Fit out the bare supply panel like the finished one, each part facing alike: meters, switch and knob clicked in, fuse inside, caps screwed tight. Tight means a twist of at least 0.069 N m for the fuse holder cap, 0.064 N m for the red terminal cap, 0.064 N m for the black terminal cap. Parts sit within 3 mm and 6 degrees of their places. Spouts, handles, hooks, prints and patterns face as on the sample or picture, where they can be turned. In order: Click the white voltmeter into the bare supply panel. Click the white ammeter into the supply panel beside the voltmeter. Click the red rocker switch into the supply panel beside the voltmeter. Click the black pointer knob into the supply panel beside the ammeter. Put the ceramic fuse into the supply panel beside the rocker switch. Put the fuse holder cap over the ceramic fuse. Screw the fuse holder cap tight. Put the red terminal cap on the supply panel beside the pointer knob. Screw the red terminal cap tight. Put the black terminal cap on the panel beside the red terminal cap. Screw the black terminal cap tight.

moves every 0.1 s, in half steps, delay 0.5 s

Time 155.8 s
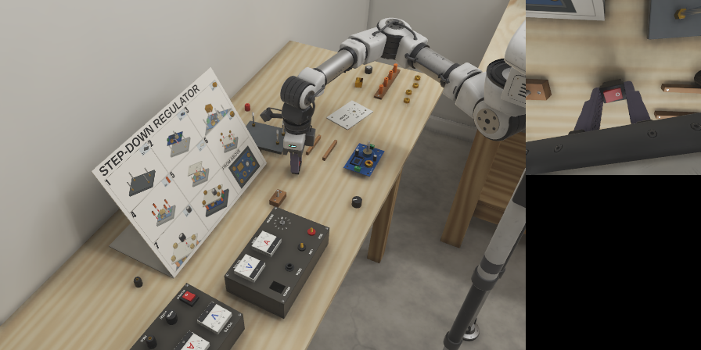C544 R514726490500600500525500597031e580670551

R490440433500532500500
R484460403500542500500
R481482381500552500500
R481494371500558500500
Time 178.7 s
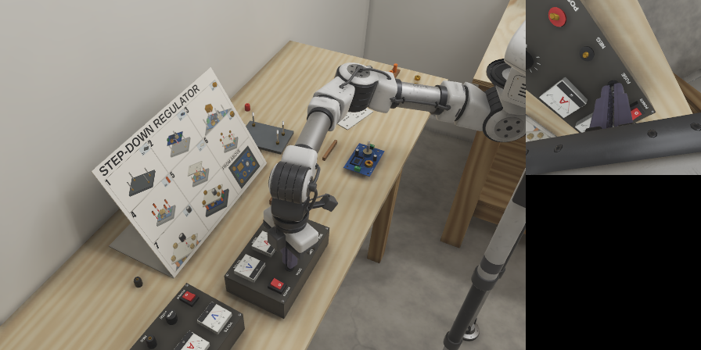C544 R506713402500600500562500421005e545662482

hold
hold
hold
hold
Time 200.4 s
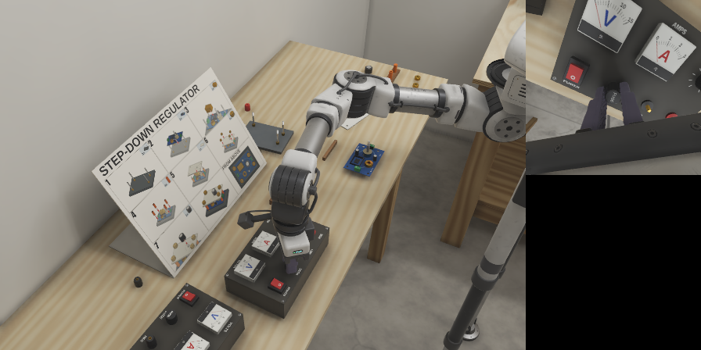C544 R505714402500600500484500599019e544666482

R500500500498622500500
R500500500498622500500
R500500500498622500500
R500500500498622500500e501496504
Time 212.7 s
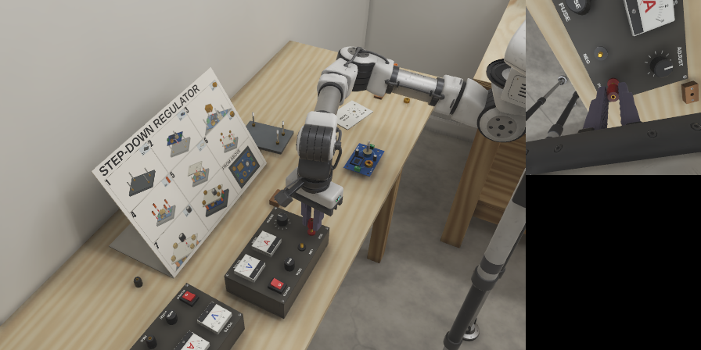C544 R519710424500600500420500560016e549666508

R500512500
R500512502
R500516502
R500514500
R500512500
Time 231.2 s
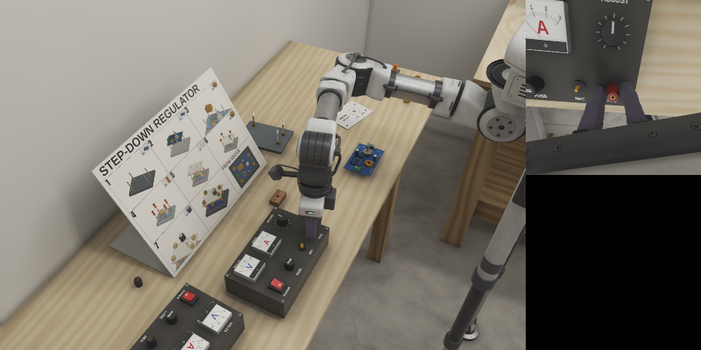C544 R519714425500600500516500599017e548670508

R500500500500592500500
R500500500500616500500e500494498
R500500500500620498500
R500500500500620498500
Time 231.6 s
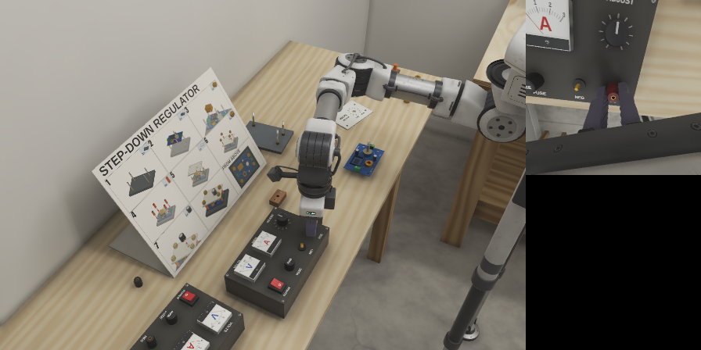C544 R519714424500600500522500598016e548670508

R500500500500620498500
R500500500500620500500
R500500500500620500500
R500500500500620498500
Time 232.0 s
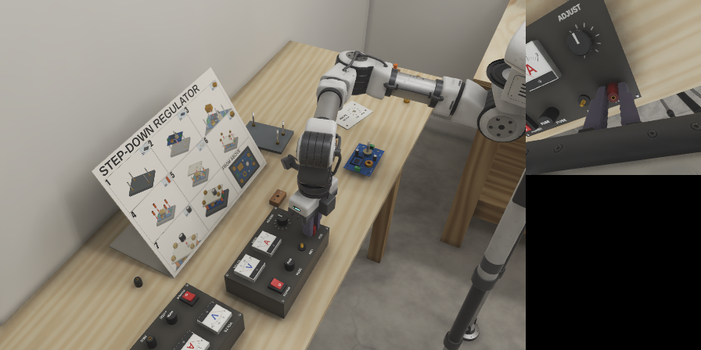C544 R519714425500600500580500560016e549669508

R500500500498620498500
R500500500498620500500
R500500500500620500500
R500500500500622498500
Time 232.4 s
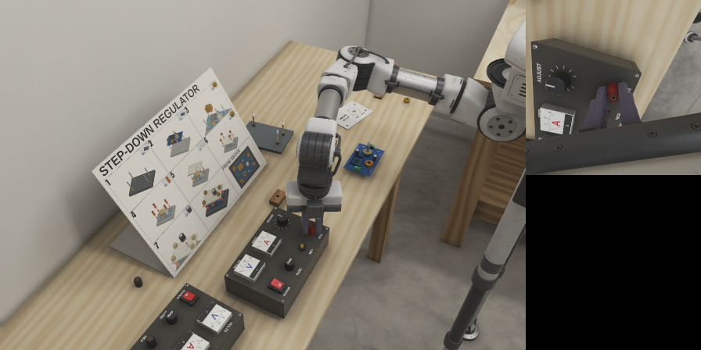C544 R519714425500600500595500468016e549665508

R500500500500622498500
R500500500500620498500e506480501
R500500500498620500500
R500500500498620500500
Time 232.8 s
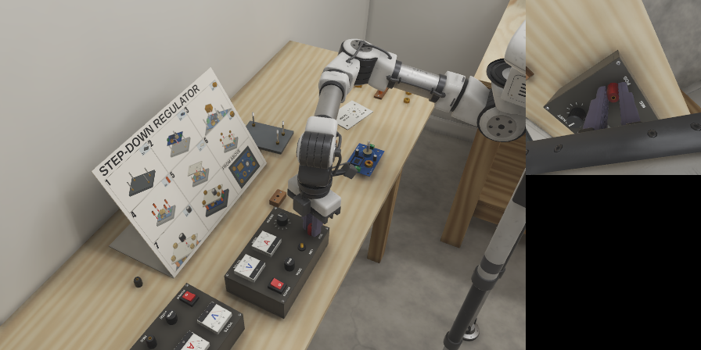C544 R519714424500600500547500412016e550660508

R500500502498620500500
R500500502498620498500
R500500502498616498500e505480497
R500500502500590500500
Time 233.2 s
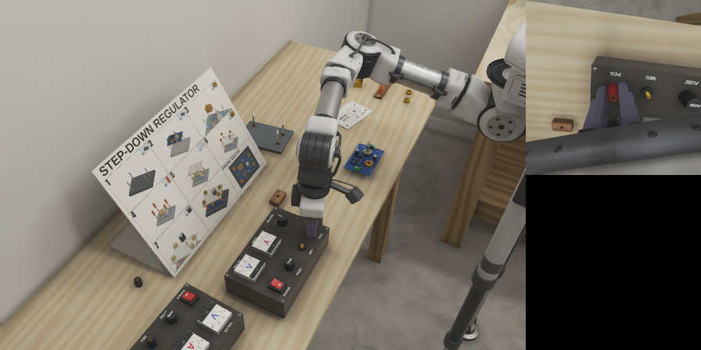C544 R519714424500600500452500412016e551655508

R500500502500560500500
R500500502500530500500
hold
hold
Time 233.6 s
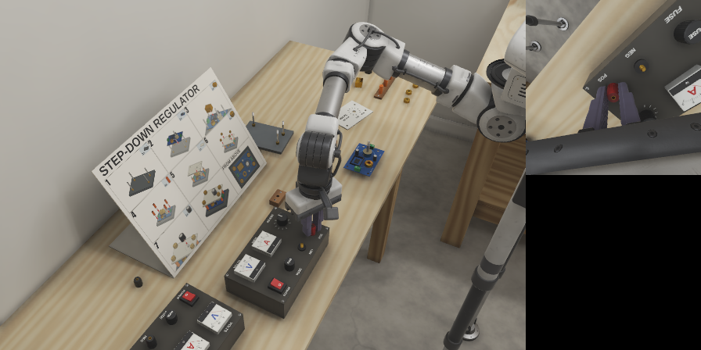C544 R519714424500600500405500468016e553650507

R500500502500500500510
hold
hold
hold
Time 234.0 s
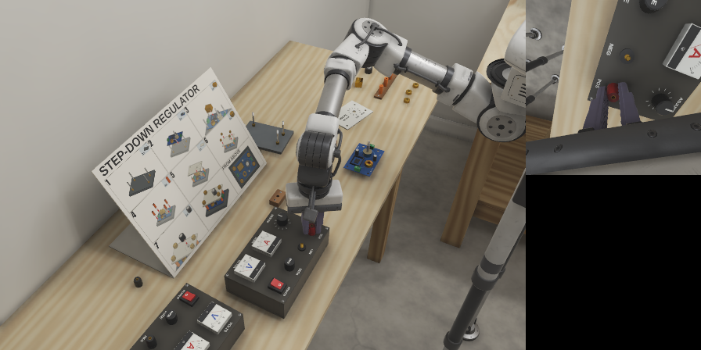C544 R519714424500600500400500494016e553648507

R500498500
R500490498
R500478500
R500462500
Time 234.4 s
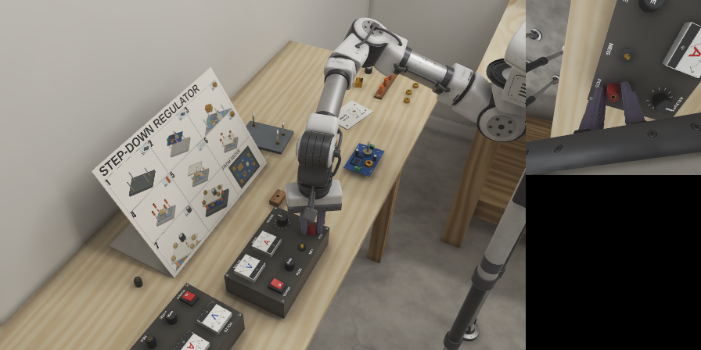C544 R519714425500600500400500495026e554648507

R500450500e504492499
R500454498e498506498
R500468500e496510499
R500486500e496508499
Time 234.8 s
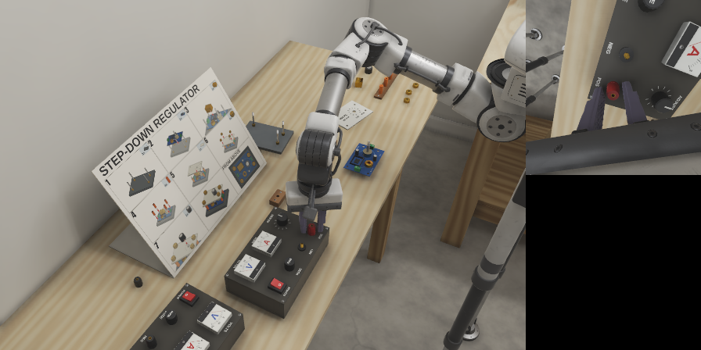C544 R519712425500600500400500494026e554647507

R500496500
hold
hold
B500501501
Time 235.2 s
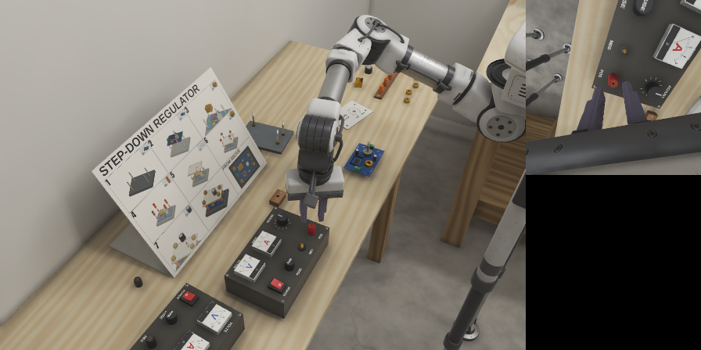C544 R519703425500600500400500494026e554647507

B500505503
B499511506
B499517509
B499522513
B499526516
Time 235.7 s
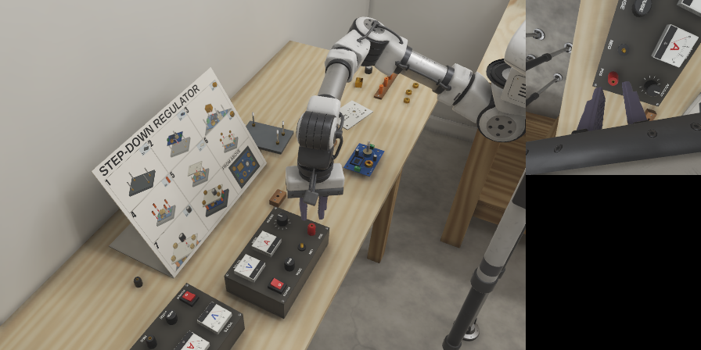C544 R519703424500600500400500494026e554647507

B498531518
B497535520
B497538522
B497541524
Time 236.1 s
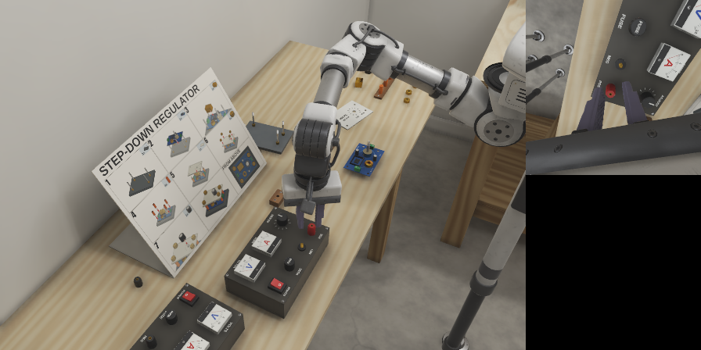C544 R515703413500600500400500491026e548647499

B497543525
B497544525
B497543525
B497543525
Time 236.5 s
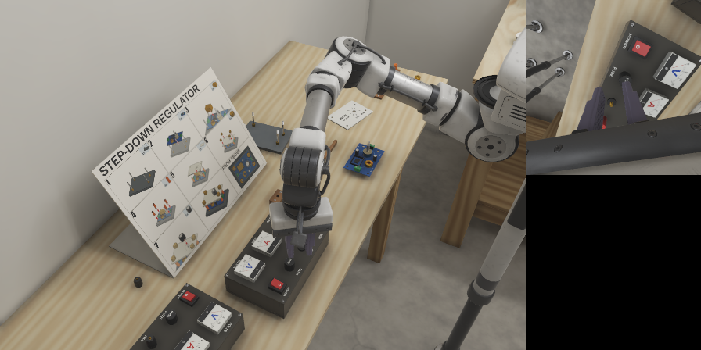C544 R509703394500600500401500486026e537647480

B497542525
B497540523
B497537522
B498534520
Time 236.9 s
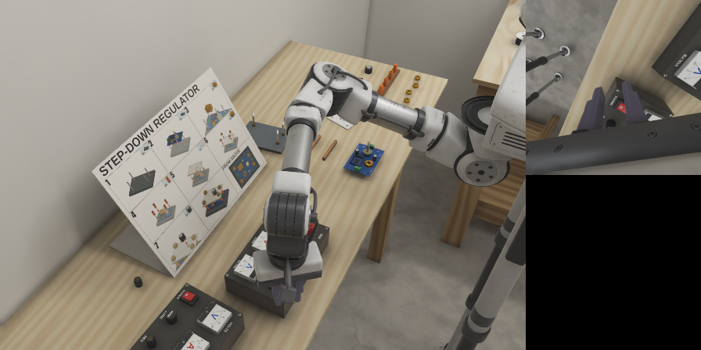C544 R502703367500600500402500479026e524647454

B498530518
B499526514
B499520512
B499515509
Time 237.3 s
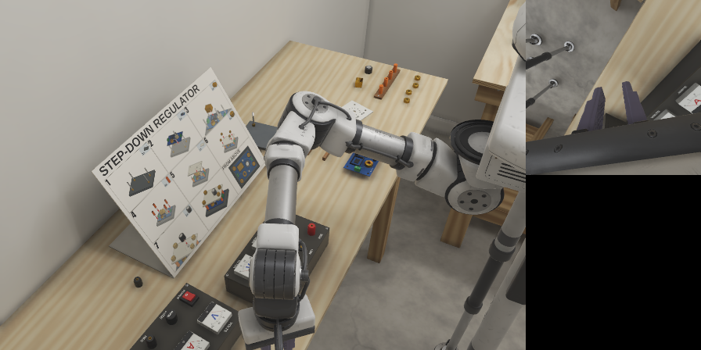C544 R497703339500600500404500472026e513647430

B499509506
hold
hold
hold
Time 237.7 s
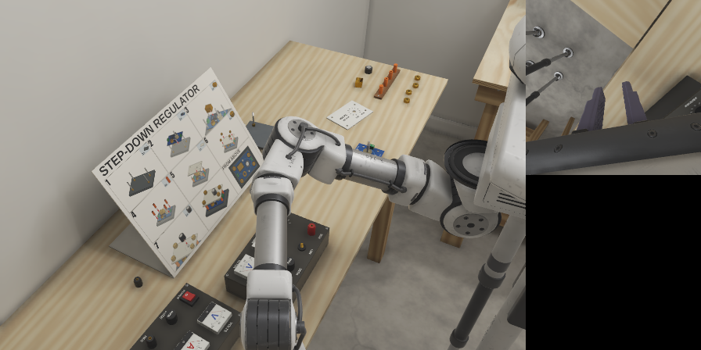C544 R495703323500600500405500468026e507647413

R490500510500482500511
R477502525498464498500
R455502550495450497500
R439504572495440497500
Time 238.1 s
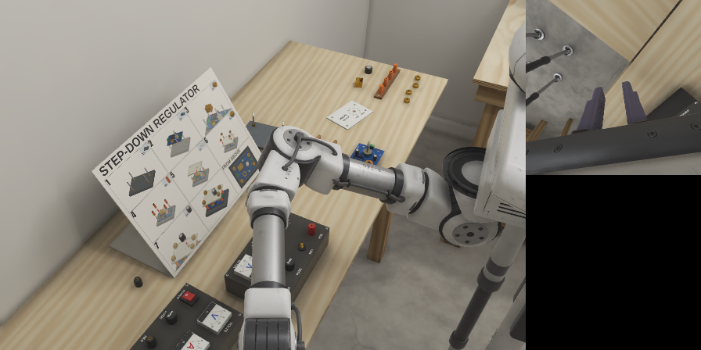C544 R495703321500600500406500467026e506647410

R426504587495430497500
R420504594497422496500
R416504597497416495500
R416506597498410492500
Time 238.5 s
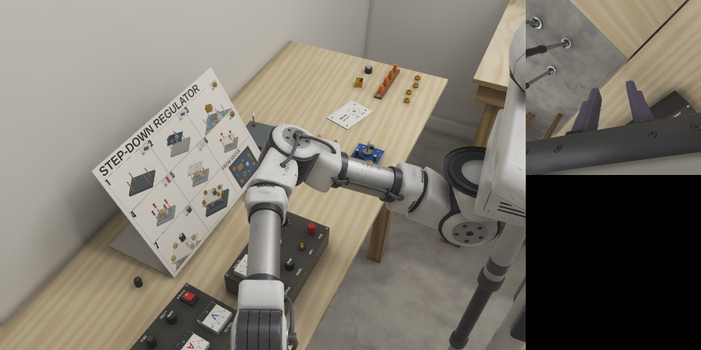C544 R490703326501600498415500447037e505650415

R416506599498406492500
R416504599501404494500
R415504601501404494500e503494505
R415504601503404493500e501484494
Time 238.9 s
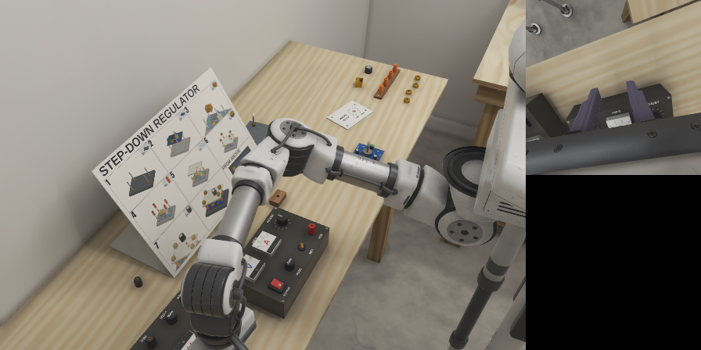C544 R474704345506600497455500411037e506658429

R415504601505406493500e501476485
R415504601507408494500e498484480
R411504602507412496500
R412508598508418498500
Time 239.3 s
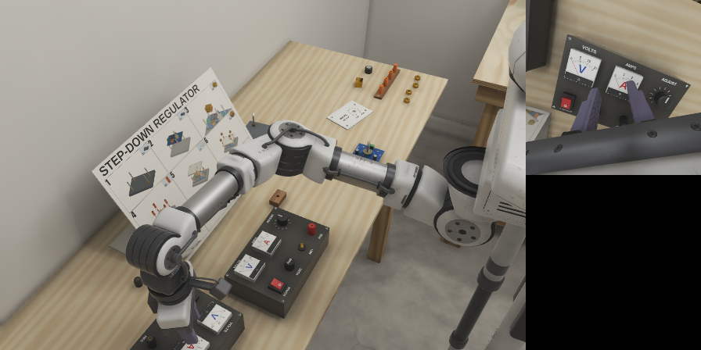C544 R457705366513599502521500402037e506661432

R420518588508428498500
R434530573508436498500
R453548549506448501500
R471562528504462501500
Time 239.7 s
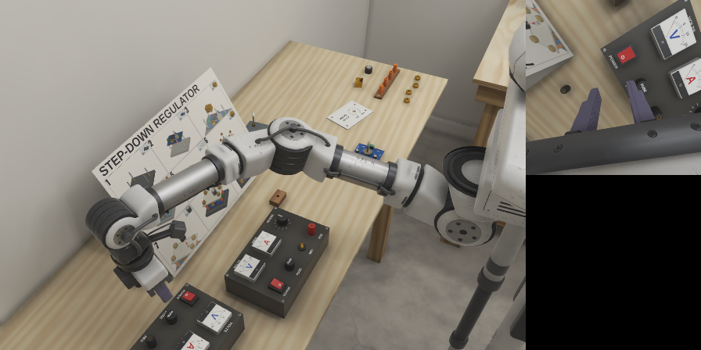C544 R437706391512598515580499441037e506659429

R486560511502478502500
R494544501
R500522498
hold
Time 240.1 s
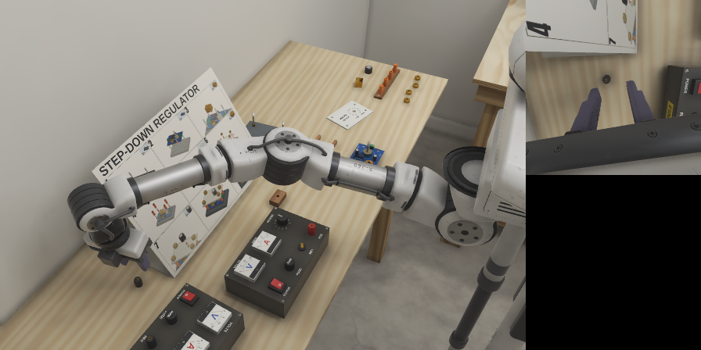C544 R425712404507597522597499475037e504662426

R500500500
hold
hold
hold
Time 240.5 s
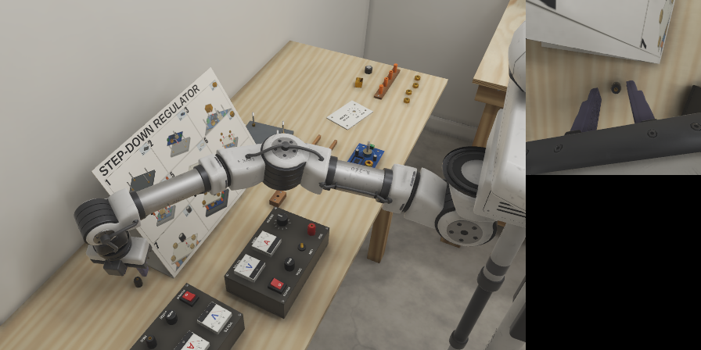C544 R424722405504597524599500485037e504667427

R500500498
hold
R500500498
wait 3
R502510498500498500500
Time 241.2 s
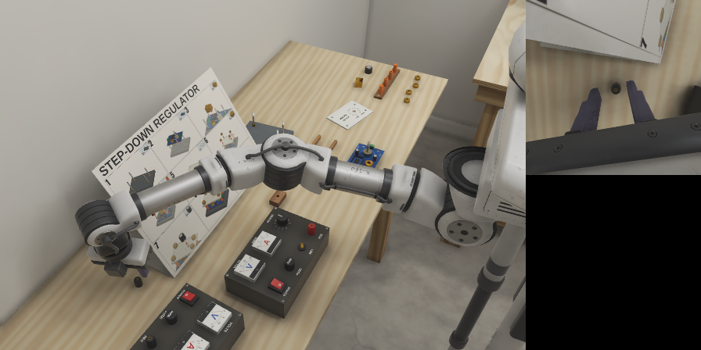C544 R424722405504597524599500484037e504667427

R502520498
R502530498
R502534498
R502530498
R500524500
hold
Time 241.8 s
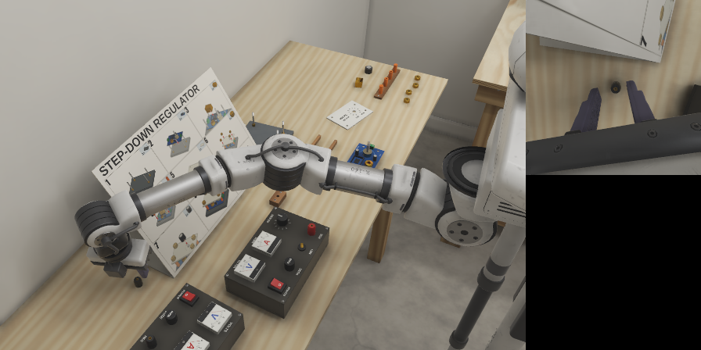C544 R424723404504597524599500485037e504667428

hold
hold
R500500500500500500463
hold
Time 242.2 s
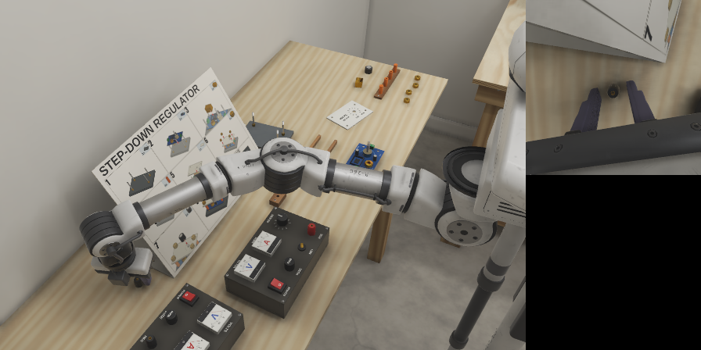C544 R424729404504597524599500485037e503670428

hold
hold
hold
hold
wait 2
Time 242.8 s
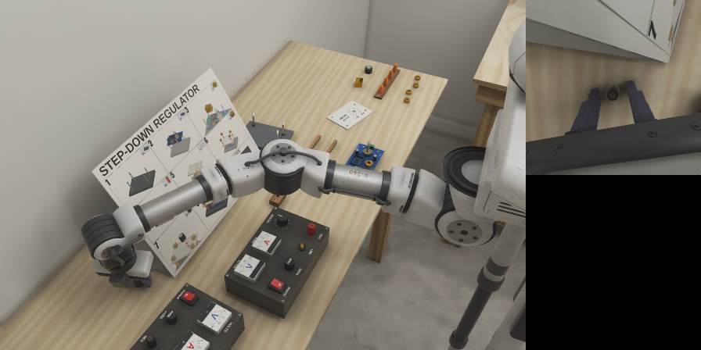C544 R424730404504597524599500485033e503671428

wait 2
R500484500
R500466500
R500436498
R504414499500498500500
R519408502500486500500
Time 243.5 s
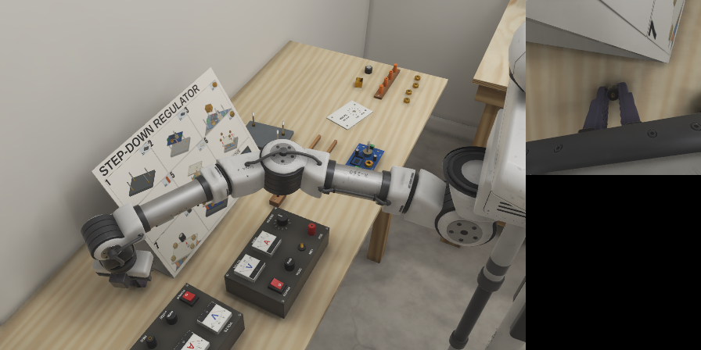C544 R424730404504597524599500485015e503671428

R539420508500472500500
R568442510500456500500
R593464513500442498500
R610484516500428498500
